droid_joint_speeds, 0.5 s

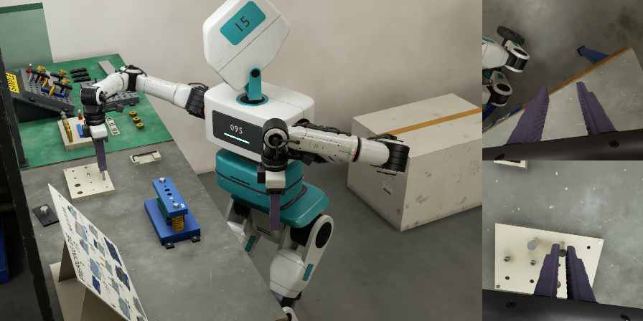R joints 124 85 -109 114 -81 102 -122, 356 -422 923, 0 0 -100, 48 88 0, 11. L joints 137 65 -109 117 118 -103 0, 350 299 1018, 0 0 -100, 78 62 0, 44. Torso joints 271. Base. Camera 1433 1108 1994, -66 -56 -51, -64 77 -2

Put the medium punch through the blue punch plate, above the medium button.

[0.23, -0.26, 0.06, -0.02, 0.29, 0.16, 0.27, 1.00, 0.00, 0.00, 0.00, 0.00, 0.00, 0.00, 0.00, 0.65, 0.001, 0.000, 0.000, 0.000]
